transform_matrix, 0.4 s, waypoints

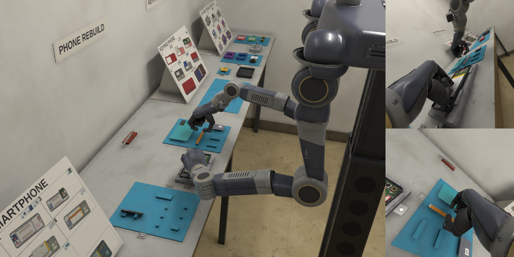R 470 -224 38, 4 0 -100, 100 3 4, 8, tips 18 31 106, 18 64 107, 6 43 75, -10 40 66, -22 39 59. L 426 3 30, 31 -57 -76, -36 67 -65, 0, tips 21 -45 80, 17 -50 125, 6 -44 74, -10 -40 66, -23 -39 60. Base. Camera 120 1131 849, 24 -84 -49, -96 -28 2
right matrix: -0.028 0.999 0.037 0.470 1.000 0.028 0.001 -0.224 0.000 0.037 -0.999 0.038; gripper: 0.008; thumb: 0.018 0.031 0.106; index: 0.018 0.064 0.107; middle: 0.006 0.043 0.075; ring: -0.010 0.040 0.066; little: -0.022 0.039 0.059
left matrix: -0.879 -0.362 0.310 0.426 -0.476 0.665 -0.575 0.003 0.001 -0.653 -0.757 0.030; gripper: 0.000; thumb: 0.021 -0.045 0.080; index: 0.017 -0.050 0.125; middle: 0.006 -0.044 0.074; ring: -0.010 -0.040 0.066; little: -0.023 -0.039 0.060
base: 0.000 0.000 0.000

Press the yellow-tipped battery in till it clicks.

right matrix: -0.028 0.999 0.036 0.470 1.000 0.028 0.001 -0.224 0.000 0.036 -0.999 0.038; thumb: 0.017 0.031 0.105; middle: 0.006 0.044 0.074; ring: -0.011 0.040 0.066; little: -0.022 0.039 0.060
left matrix: -0.879 -0.367 0.304 0.425 -0.476 0.671 -0.568 0.004 0.004 -0.644 -0.765 0.016; thumb: 0.022 -0.045 0.081; index: 0.016 -0.048 0.125
